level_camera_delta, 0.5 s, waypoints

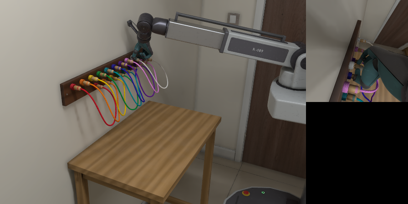R -84 472 1534, -52 85 1, 56 34 76, 0, tips 12 35 105, 19 61 104, 7 33 70, -8 28 64, -17 31 56. Base. Camera 784, 0 42 91, 100 -1 0

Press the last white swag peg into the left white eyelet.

R499501500500500500512t504491499i499508501m500503514r499502511l500501512 B500500500
